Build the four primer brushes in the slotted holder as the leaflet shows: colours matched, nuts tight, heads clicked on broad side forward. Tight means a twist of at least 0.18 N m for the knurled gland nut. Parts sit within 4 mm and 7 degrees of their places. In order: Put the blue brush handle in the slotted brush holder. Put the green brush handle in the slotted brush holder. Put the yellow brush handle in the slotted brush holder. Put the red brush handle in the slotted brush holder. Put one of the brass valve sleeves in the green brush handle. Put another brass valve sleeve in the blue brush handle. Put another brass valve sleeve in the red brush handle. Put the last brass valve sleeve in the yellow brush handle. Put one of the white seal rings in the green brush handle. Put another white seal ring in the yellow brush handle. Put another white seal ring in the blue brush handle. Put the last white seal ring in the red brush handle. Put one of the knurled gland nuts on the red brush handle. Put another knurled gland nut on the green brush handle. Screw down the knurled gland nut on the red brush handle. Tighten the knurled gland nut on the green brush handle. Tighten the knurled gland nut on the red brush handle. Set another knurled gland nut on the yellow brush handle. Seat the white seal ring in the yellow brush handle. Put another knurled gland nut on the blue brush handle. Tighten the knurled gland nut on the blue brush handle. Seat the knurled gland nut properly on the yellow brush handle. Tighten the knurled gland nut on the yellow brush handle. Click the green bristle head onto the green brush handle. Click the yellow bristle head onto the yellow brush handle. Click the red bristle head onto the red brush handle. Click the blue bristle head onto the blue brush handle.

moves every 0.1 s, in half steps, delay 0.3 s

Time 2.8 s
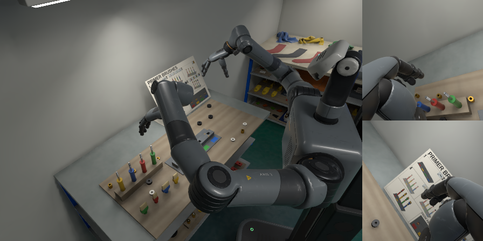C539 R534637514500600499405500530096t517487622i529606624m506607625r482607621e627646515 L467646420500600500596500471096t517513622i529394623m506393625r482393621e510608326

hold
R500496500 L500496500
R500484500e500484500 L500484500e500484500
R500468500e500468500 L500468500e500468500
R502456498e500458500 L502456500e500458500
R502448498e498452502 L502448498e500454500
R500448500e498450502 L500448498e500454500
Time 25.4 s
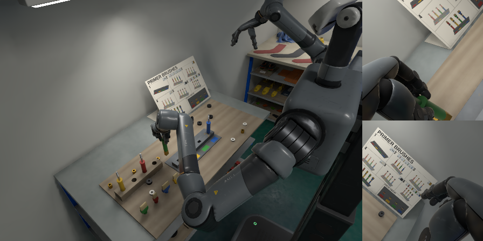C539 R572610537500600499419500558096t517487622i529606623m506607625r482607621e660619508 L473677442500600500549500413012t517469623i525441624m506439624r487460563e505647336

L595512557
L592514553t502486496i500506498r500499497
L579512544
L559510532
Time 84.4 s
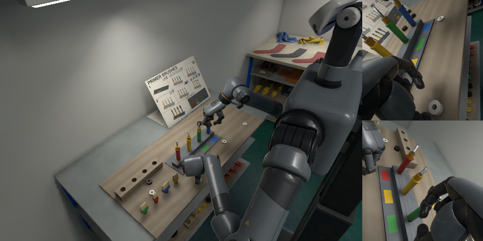C539 R523678463500600500401500489002t518532606i525556607m506545565r487542558e627672474 L504707410500600500498500400024t517481607i526426609m506456575r487460567e527644303

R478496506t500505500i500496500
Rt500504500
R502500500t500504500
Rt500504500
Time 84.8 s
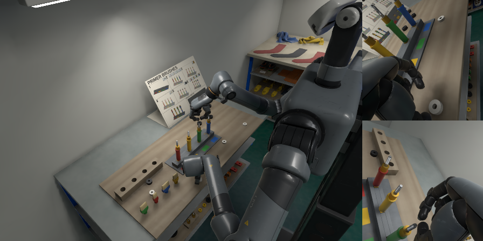C539 R509671465500600499400500501000t518537608i524552609m506544575r487540567e609669475 L504707410500600500498500400024t517481607i526426609m506456575r487460567e527644303

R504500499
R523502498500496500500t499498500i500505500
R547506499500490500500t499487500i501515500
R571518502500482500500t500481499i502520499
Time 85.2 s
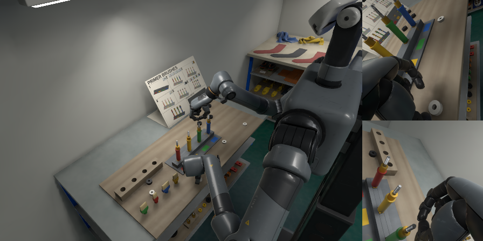C539 R510671464500600499400500501000t518540608i524552610m506544575r487540567e609670475 L504707410500600500498500400024t517481607i526426609m506456575r487460567e527644303

R585532504500476500500t500482500i501518499
R584548506500472498500t500488501
R574562508500468498500t500495500
R559574512500468500500
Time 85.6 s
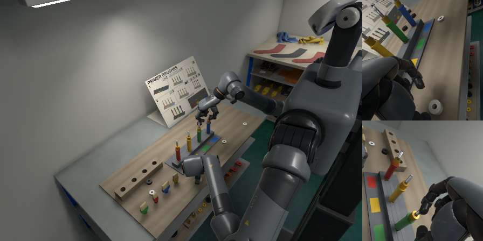C539 R521674465499600500400499491013t517526608i526567609m506544575r487540567e619671476 L504707410500600500498500400024t517481607i526426609m506456575r487460567e527644303

R549582512500468500500
R539588510500470498500
R529588510500474498500e538490495
R517576505500482500500e520496494
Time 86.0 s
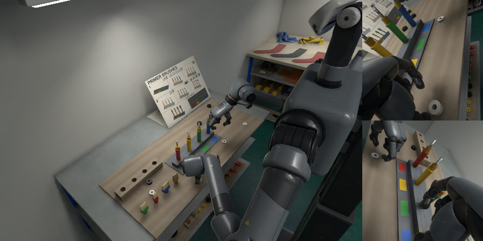C539 R536688467499600500405499468024t517519608i526574609m506544575r487540567e640670475 L504707410500600500498500400024t517481607i526426609m506456575r487460567e527643303

R507556504500488500500e509498498
R502530500
hold
hold
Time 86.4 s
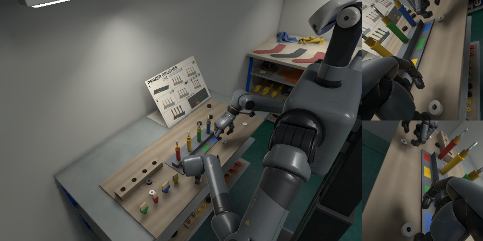C539 R542707468500600500412500452024t517519608i526574609m506544575r487540567e649668475 L504707410500600500498500400024t517481607i526426609m506456575r487460567e527644303

hold
R502512500t500501500
R502524498498500500500t501503500i500498500m500500499r500500499
R502526498t500502500m500501500r500501500
R500522500i500499500m500500499r500501500
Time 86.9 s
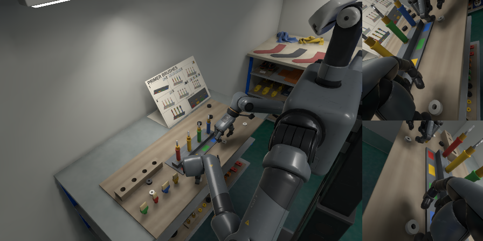C539 R542708468500600500413500451024t517519608i526574609m506544575r487540567e650668475 L504707410500600500498500400024t517481607i526426609m506456575r487460567e527643303

R500518500t500503499i500497499m500500498r500500498
R500514500t500503500i500496501m500500501r500499500
Rt500503500i500496501m500500501
Rt500503501i500496501
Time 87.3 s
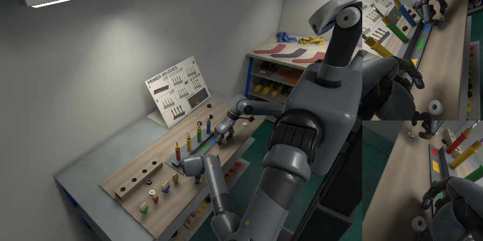C539 R542714468500600499413500451021t517521608i526573608m506544574r487541567e650668474 L504707410500600500498500400024t517481607i526426609m506456575r487460567e527643303

Rt500502500i500495500
Rt500502500i500495500
Rt500502500i500495500
Rt500503500i500495500
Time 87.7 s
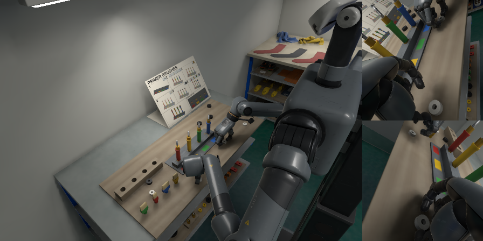C539 R542715468500600499413500451015t517524608i526568609m506544575r487540566e650668473 L504707410500600500498500400024t517481607i526426609m506456575r487460567e527643303

Rt500503500i500495500
Rt500503500i500495500
R500494500t500500499i500499499
R500486500t500502499i500497498m500500497r500500498
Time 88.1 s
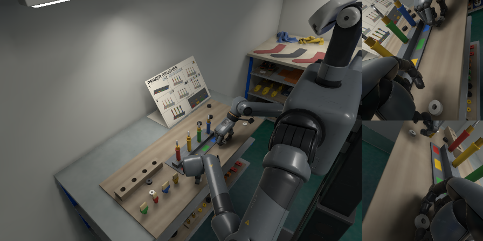C539 R542715468500600499413500451009t517527608i525562609m506544575r487540566e650668473 L504707410500600500498500400024t517481607i526426609m506456575r487460567e527643303

R500478500t501503498r500500497
R500470500500504500500t501505498i500496498m500500497
R496450499500510500500m500500497r500500497
R492428498500514500500t500503499m500500497r500500497
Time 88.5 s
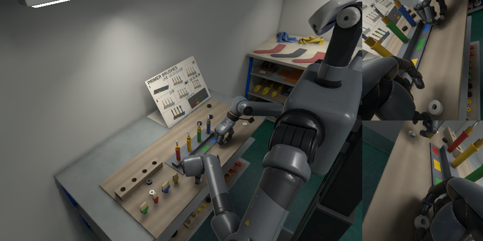C539 R542713468500600499413500451009t517527608i525561609m506544574r487540566e650668474 L504707410500600500498500400024t517481607i526426609m506456575r487460567e527643303

R484412497500520500500m500500497
R474406495500526500500m500500497r500500497e462514499
R462408495500528500500e441518501
R451414492500528500500m500500497r500501498e424514505
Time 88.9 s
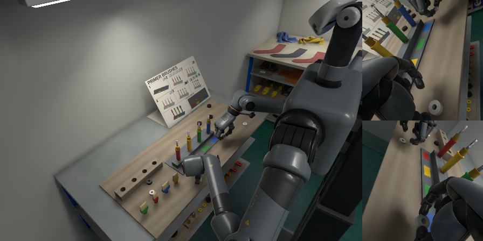C539 R541700468500600500409500459007t517529607i525561609m506544570r487540562e648668475 L504707410500600500498500400024t517481607i526426609m506456575r487460567e527643303

R439422490500528500500
R429432490500530500500
R418446490500528500500r500501499
R414460491500524500500
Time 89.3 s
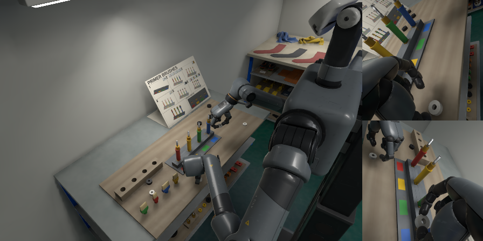C539 R534683467500600500403500476007t517529607i525561609m506544567r487540559e637671475 L504707410500600500498500400024t517481607i526426609m506456575r487460567e527644303

R427482496500516500500
R445500499502510500500
R471506502502506502500
hold
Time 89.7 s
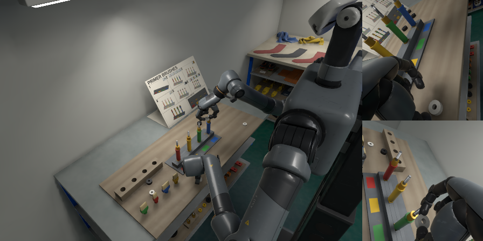C539 R514670465500600499400500498007t517529607i525561609m506544566r487541558e611670476 L504707410500600500498500400024t517481607i526426609m506456575r487460567e527644303

hold
hold
hold
hold
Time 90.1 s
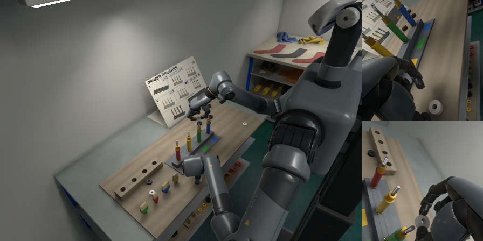C539 R509671465500600500400500502007t517529607i525561609m506544566r487542558e609669476 L504707410500600500498500400024t517481607i526426609m506456575r487460567e527644303

R502510498
R502518498
R502518498
R502514500
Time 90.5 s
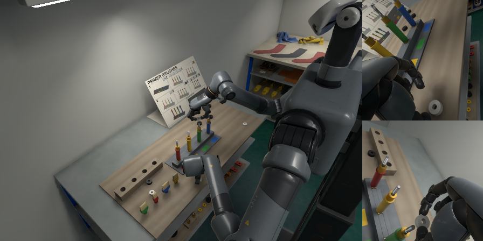C539 R509671465500600500400500502007t517529607i525561609m506544566r487542558e609669476 L504707410500600500498500400024t517481607i526426609m506456575r487460567e527644303

R500514500
R500512500
R500510500
R500510500
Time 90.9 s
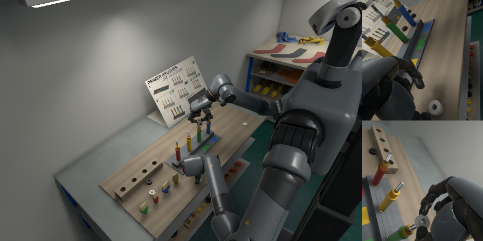C539 R509675465500600500400500502007t517529607i525561609m506544566r487542558e611670475 L504707410500600500498500400024t517481607i526426609m506456575r487460567e527644303

hold
hold
hold
R500512500 L505512497i500501499
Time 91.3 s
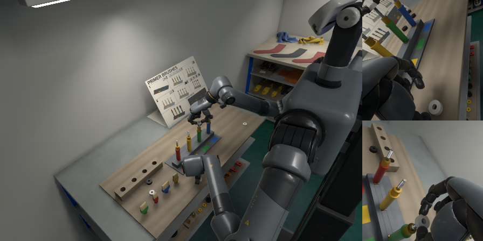C539 R509677465500600500400500502007t517529607i525561609m506544566r487542558e612670475 L504707410500600500498500400024t517481607i526426609m506456575r487460567e527644303

R500524500t501502499 L507524493t500497500i500503499m500500498r500500498
R502530500t500501500i500499500 L507526495t500498500i500502500m500501500r500499500
R500528500t500499500i500501500 L502522498t500499500i500501500m500501500
R500518500t500498500i500501500 L500518500t500497500i500503500m500500498r500500498
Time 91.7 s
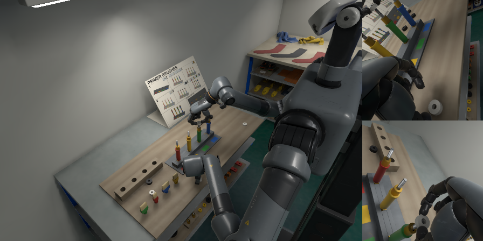C539 R509678465500600500400500501007t517529607i525561609m506544566r487542558e612670475 L504708410500600500498500400023t517481607i526426609m506456575r487460567e528644302

R500510500t500498500i500502500 L500516500t500497500i500504500m500499500r500501500
Rt500497500i500503499 L500510500t500496500i500504500
R500498500t500494501i501507500m500500501r500500501 Lt500497500i500504500m500500502
R500478500t500495500m500500505r500499505 Lt500497500i500504500
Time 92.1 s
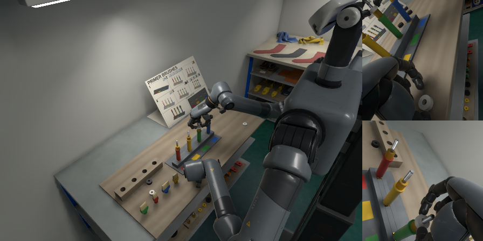C539 R509684464500600500400500502009t517528608i525562609m506544566r487542558e615671474 L505713409500600500498500400020t517479607i526429609m506457574r487459566e529646303

R502458502t500499500i500503500m500500506 Li500504500r500499500
R510446512t501496500i501506500m500500506r500499506 Lt500497500i500504500
R521444527500498500500m500500505r500500504 Lt500497500i500504500
R543460549500496500500r500500503 Lt500497500i500504500
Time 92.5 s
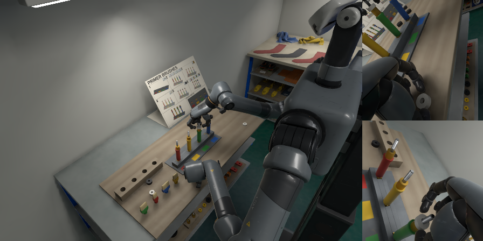C539 R509681465500600500400500501018t517522608i526569609m506544568r487541561e613671475 L505715409500600500498500400013t517475607i526435609m506456575r487460566e529646303

R561480571498494500500t500499500r500500502 Li500500501
R570500579498494498500m500500501 L502492500t500499500i500501499m500500499
R572514577500494498500 L502484500t500498499i500503498m500500497r500500497
R575524574500494498500e578500497 L500478502
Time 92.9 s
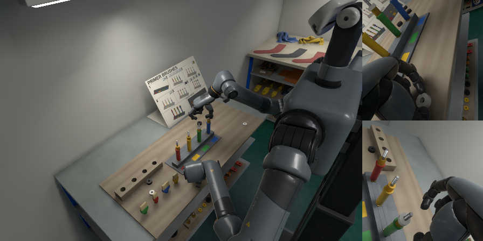C539 R516672472499600500400499499024t518518608i526574609m506544574r487540566e618669479 L505715409500600500498500400008t517472607i525438609m506456575r487459566e529646303

R576530570500494500500e577500491 L497470504500498500500t500497499i499504499m500500497r500500497
R577538564500494500500e580496487 L495450513500494500500m500500497r500500497
R579544556500494498500e579492483 L495432526500490500500i500504499m500500497r500500497
R582552549500494498500e578490475 L494420542500486500500t501497499i500504498m500500497
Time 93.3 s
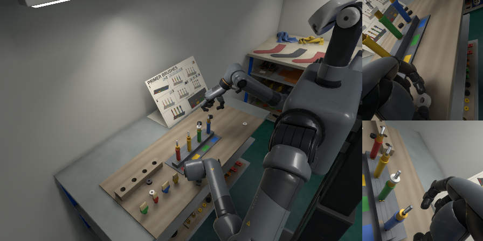C539 R532675489500600499400500495024t517519608i526574609m506544575r487540567e635669479 L505711410500600500498500400008t517472607i525438608m506456572r487459564e528644302

R584558539500494498500e576490466 L492418553500484500500m500500497r500500497
R584562529500494498500 L488420561498482500500
R582566518500494500500 L487424565498480500500m500500497r500499498
R580570508500494500500 L486428571500480500500
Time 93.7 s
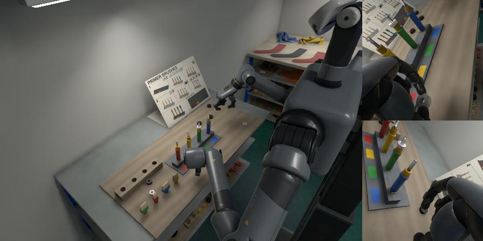C539 R547683500500600499400500491024t517519608i526574609m506544575r487540567e648668476 L504698415500600501505501400007t517471607i525439609m506456569r487459561e526645305

R578570499500494498500 L483432574500482500500
R565560492 L479440577500484500500
R547544491500498500500 L474452579500486502500
R524526494 L472470568502488502500
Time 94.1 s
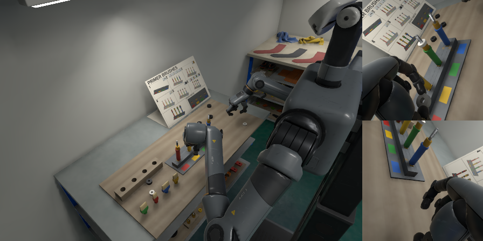C539 R568700504500600499401500486024t517519608i526574609m506544575r487540567e667664463 L501679431500600500522500402007t517471607i525439609m506456566r487459558e515652323

L476486550502492500500
L487498526
L496500507
R500498498
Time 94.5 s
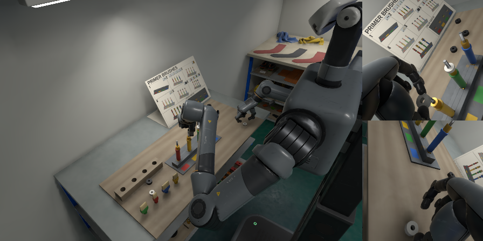C539 R576708503500600500401500484024t517519608i526574609m506544575r487540567e672662459 L496671445500600500531500405007t517471607i525439609m506456565r487458558e508652337

hold
hold
hold
hold
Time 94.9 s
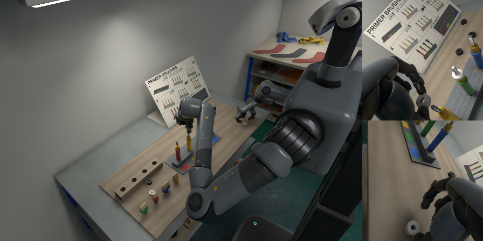C539 R576708503500600500401500484024t517519608i526574609m506544575r487540567e672662459 L494671449500600500532500405007t517471607i525439609m506456565r487458558e507652341

hold
L500510498
L503518496
L503518496
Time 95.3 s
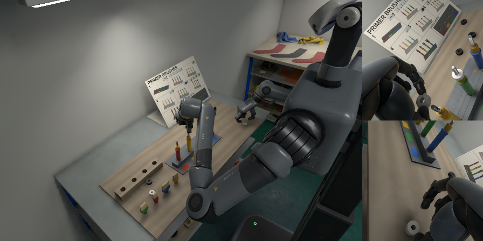C539 R576708503500600500401500484024t517519608i526574609m506544575r487540567e672662459 L494671449500600501532500405007t517471607i525439609m506456565r487458558e507652341

L502514500
L500514500
L500512500
L500510500
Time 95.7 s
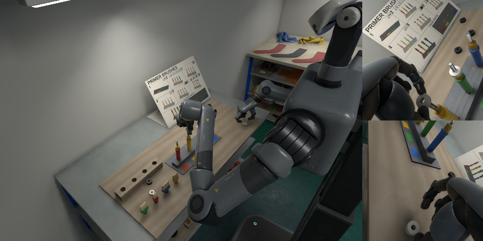C539 R576708503500600500401500484024t517519608i526574609m506544575r487540567e672662459 L494674448500600500532500405007t517471607i525439609m506456565r487458558e509653340

L500508500
L500506500
hold
hold
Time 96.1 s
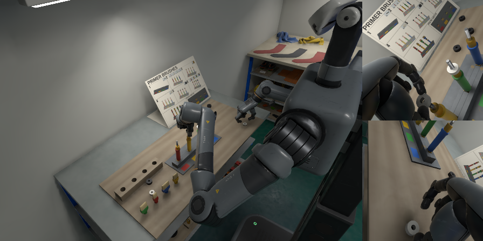C539 R576708503500600500401500484024t517519608i526574609m506544575r487540567e672662459 L494676448500600500532500405007t517471607i525439609m506456565r487458558e509654339

hold
R502514500t500501500i500499500 L500512500
R504526501t500504499i500496499m500500498r500500499 L500524500i500503499
R502526500t500501500i500499500m500500501r500500501 L500530500t500499500i500501500
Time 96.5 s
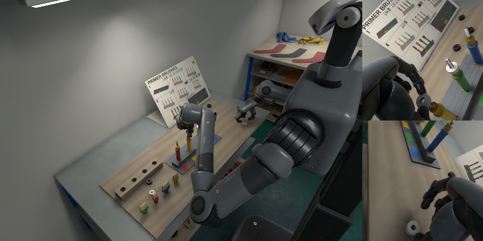C539 R576708503500600500401500484024t517519608i526574609m506544575r487540567e672662459 L494677448500600500532500405007t517471607i525439609m506456565r487458558e510654339

R500520500t500503499i500497499m500500499r500500499 L500528500t500501500i500499500
R500518500t500501500i500498500m500500501r500500501 L500518500t500502500i500499500
R500514500t500503500i500495500 L500508500t500503500i500498499
R500508500t500503500e495506493 Lt500503500i500497499
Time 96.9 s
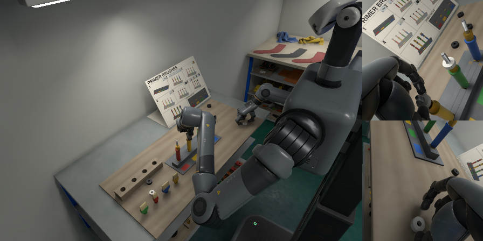C539 R577712503500600499401500484021t517521608i526572609m506544574r487540567e672662458 L494682448500600500532500405008t517471607i525438609m506456565r487458558e511655339

Rt500503500i500495500 L500498500t500506501i501493500m500500502r500500501
Rt500503500i500495500 L500482500t500503500m500500505r500501504
Rt500503500 L498464498t500501500i500496501m500500506r500501506
Rt500503500i500495500 L490454490500504500500t500504500i500494500m500500506r500501506
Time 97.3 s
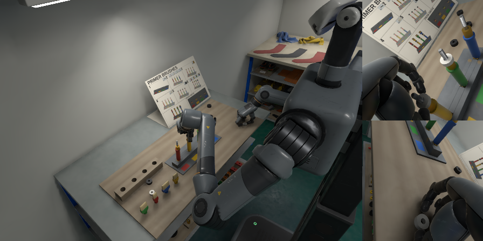C539 R577715503500600500401500484015t518524607i526567609m506544575r487540567e671663457 L494684448500600500532500405014t517476608i526434608m506456566r487458558e511656338

Rt500503500i500495500 L480454478500510500500t500504500m500500505r500500504
Rt500503500i500498500 L458464457500518500500r500500503
Rt500500499r500500499 L441478437498524500500
R500494498t500502499i500498498m500500497r500500497 L433492428498530500500
